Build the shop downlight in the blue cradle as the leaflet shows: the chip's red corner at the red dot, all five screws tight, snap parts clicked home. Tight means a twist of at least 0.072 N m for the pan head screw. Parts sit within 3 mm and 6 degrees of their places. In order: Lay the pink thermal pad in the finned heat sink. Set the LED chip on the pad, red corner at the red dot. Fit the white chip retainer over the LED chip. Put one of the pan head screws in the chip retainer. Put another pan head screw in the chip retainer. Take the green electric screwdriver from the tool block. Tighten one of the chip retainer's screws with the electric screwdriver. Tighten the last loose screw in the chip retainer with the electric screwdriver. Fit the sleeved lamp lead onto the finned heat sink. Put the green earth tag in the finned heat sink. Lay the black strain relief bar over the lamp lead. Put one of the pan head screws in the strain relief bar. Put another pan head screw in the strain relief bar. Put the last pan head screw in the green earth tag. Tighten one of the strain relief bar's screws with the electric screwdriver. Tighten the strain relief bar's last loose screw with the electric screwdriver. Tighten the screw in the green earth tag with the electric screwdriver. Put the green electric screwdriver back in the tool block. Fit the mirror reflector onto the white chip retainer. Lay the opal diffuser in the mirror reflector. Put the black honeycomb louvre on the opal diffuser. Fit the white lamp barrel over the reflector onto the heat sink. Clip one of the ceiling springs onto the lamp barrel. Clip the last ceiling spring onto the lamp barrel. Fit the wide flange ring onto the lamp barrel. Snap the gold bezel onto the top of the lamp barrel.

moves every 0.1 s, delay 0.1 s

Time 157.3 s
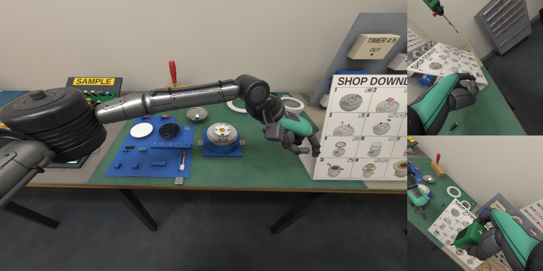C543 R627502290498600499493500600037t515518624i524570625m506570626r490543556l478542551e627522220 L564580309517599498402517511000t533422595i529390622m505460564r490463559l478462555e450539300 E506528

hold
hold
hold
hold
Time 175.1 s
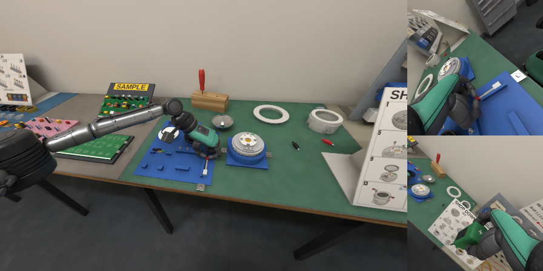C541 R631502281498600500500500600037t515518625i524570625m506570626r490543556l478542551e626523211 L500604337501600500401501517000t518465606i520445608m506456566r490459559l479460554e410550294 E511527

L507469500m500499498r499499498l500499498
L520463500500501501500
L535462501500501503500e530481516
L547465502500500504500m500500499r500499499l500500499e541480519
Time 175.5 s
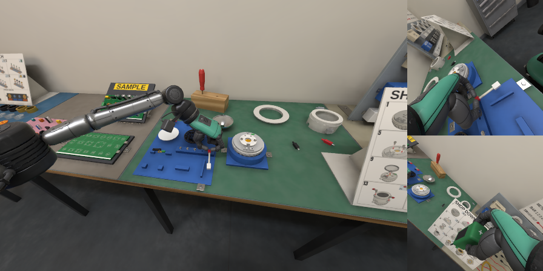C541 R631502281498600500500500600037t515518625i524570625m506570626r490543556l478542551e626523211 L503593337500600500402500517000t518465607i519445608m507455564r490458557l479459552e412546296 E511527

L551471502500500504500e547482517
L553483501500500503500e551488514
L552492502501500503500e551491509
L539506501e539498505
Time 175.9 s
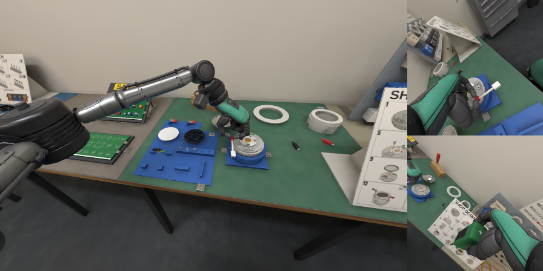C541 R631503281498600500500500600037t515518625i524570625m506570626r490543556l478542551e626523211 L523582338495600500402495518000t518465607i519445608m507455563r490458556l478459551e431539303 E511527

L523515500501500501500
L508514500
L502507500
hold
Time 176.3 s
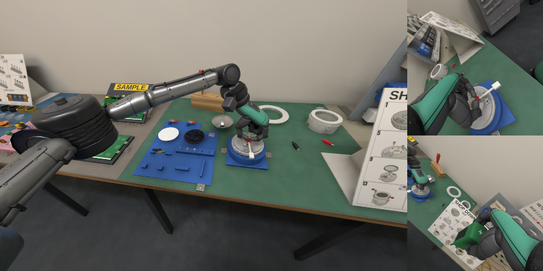C541 R631503281498600500500500600037t515518625i524570625m506570626r490543556l478542551e626523211 L534586338492600500402492518000t518465607i519445608m507455563r490458556l478459551e442540304 E511527

hold
Rt500518497i499493499
hold
hold
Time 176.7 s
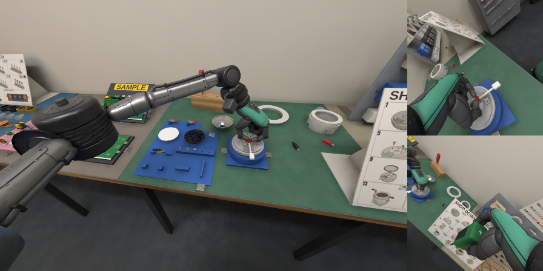C541 R631503281498600500500500600037t515518625i524570625m506570626r490543556l478542551e626523211 L534586338493600501402493518000t518465607i519445608m507455563r490458556l478459551e442540304 E511527

L499500500500501499500
L499502500499503499500
L499504500499504498500
L500505499499504498500
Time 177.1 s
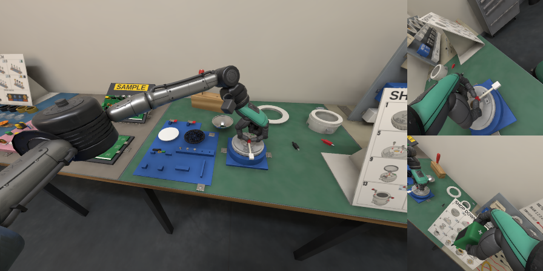C541 R631503281498600500500500600037t515518625i524570626m506570626r490543556l478542551e626523211 L534587339494600500402494520000t518465607i519445608m507455563r490458556l478459551e443541304 E511527

L499504500
L500503500
hold
L500500499
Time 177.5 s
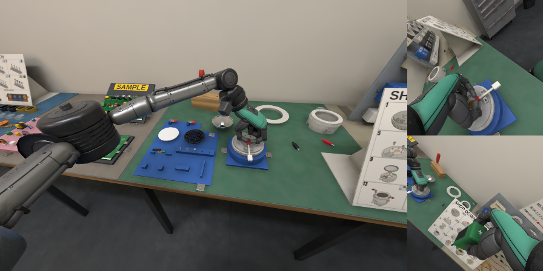C541 R631503281498600500500500600037t515518625i524570626m506570626r490543556l478542551e626523211 L534589339495600500403496523000t518465607i519445608m507455563r490458556l478459551e443542304 E511527

hold
hold
hold
L499499500501500500500
hold
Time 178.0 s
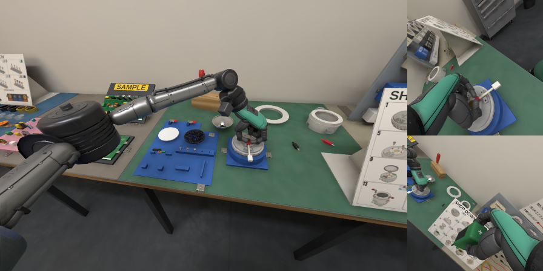C541 R631503281498600500500500600037t515518625i524570626m506570626r490543556l478542551e626523211 L534589338495600500403496523000t518465607i519445608m507455563r490458556l478459551e443542304 E511527

L499499499501500500500
L500500499
hold
hold
hold
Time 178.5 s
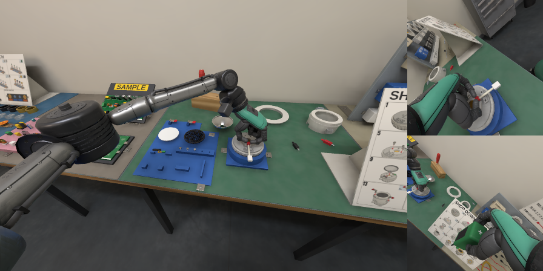C541 R631503281498600500500500600037t515518625i524570626m506570626r490543556l478542551e626523211 L534589338495600501403495523000t518465607i519445608m507455563r490458556l478459551e442542304 E511527

L499501500
L499503500
L499504500
L500504500
hold
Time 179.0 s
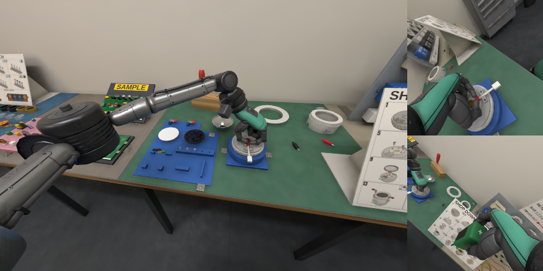C541 R631503281498600500500500600037t515518625i524570626m506570626r490543556l478542551e626523211 L534590338495600501403495523000t518465607i519445608m507455563r490458556l478459551e442543304 E511527

hold
L499500499
hold
hold
hold
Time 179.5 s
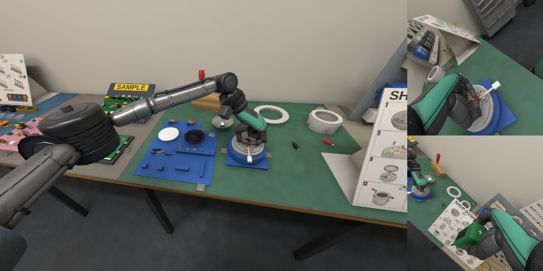C541 R631503281498600500500500600037t515518625i524570626m506570626r490543556l478542551e626523211 L534590338495600501403495523000t518465607i519445608m507455563r490458556l478459551e442543304 E511527

hold
Lt500496498i501505498
Lt500501500i500501500
Li500499500
Lt500502500i500498500
Lt500503500i500497500
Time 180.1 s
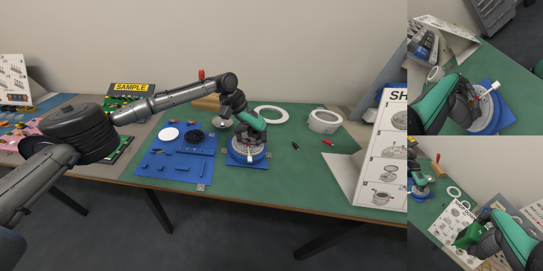C541 R631503281498600500500500600037t515518625i524570626m506570626r490543556l478542551e626523211 L534590338495600501403495523001t518465606i519444608m507455563r490458556l478459551e442543304 E511527

Lt500504500i499497500
Li499496500
Lt500501500i499496500m500501504r500502502l500501502
Lm500501506r500502506l500502505
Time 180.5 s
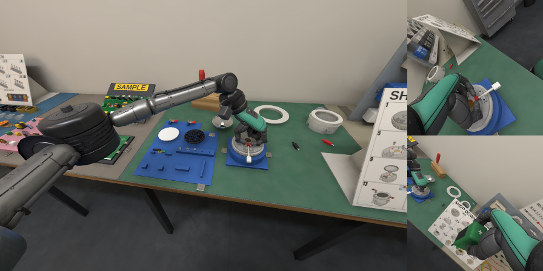C541 R631503281498600500500500600037t515518625i524570626m506570626r490543556l478542551e626523211 L534590338495600501403495523006t518469606i518441608m507455563r490458556l478459551e442543304 E511527

Lt500499500m500500506
Lm500500506
Lm500500505r500500502l501500502
Lm500500502r500500502
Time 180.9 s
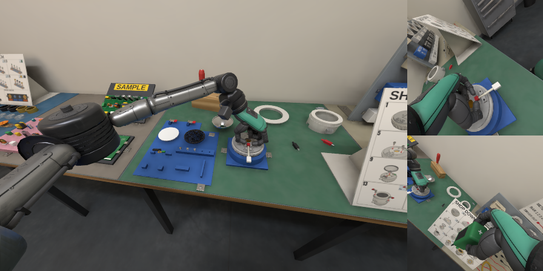C541 R631503281498600500500500600037t515518625i524570626m506570626r490543556l478542551e626523211 L534590338495600501403495523006t518469606i518438608m507456570r490460562l478461556e442543304 E511527

Lm500500502r500500502l501500502
Lr500500502l500500502
Lr500500502
L500497500500499498500r500500502l500500502
L500495500499498497500
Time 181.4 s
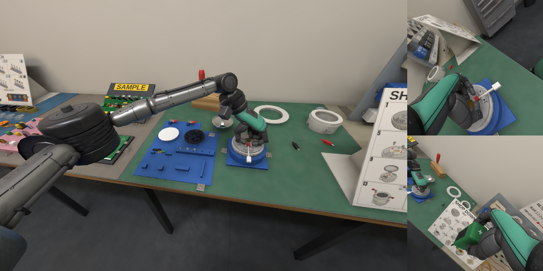C541 R631503281498600500500500600037t515518625i524570626m506570626r490543556l478542551e626523211 L534590338496600501403496523006t518468606i518438608m507456574r490460565l478461559e442543304 E511527

L499494500499498497500
L499495500499498497500
L500497500
L500499500
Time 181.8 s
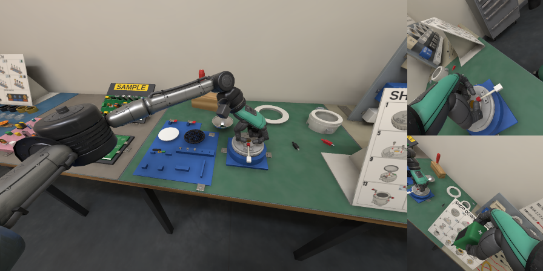C541 R631503281498600500500500600037t515518625i524570626m506570626r490543556l478542551e626523211 L535588339500600500402500520006t518468606i518438608m507456574r490460566l479461560e440544304 E511527

hold
hold
Lt500495500i501506500
hold
Li501506500
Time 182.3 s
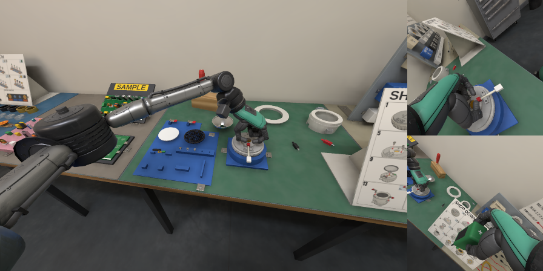C541 R631503281498600500500500600037t515518625i524570626m506570626r490543556l478542551e626523211 L535588339500600500402500520001t518465606i518442609m507456574r490460566l479461560e440544304 E511527

Rt502518496 Li501506499
Li501506499
Lt500499500
Lt500497500i500502500
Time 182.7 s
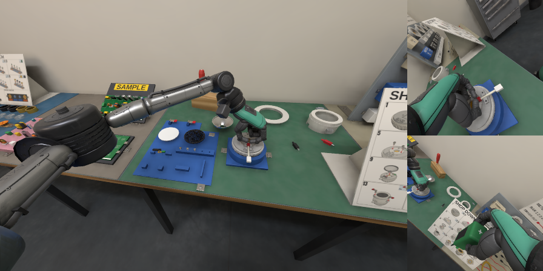C541 R631503281498600500500500600037t516518625i524570626m506570626r490543556l478542551e626523211 L535588339500600500402500520000t518463606i519448608m507456574r490460566l479461560e440544304 E511527

Lt500496500
Lt500495500
Lt500498500
Lt500498498i500503498m500500499r500500499l500500499
Lm500500497r500500497l500500497
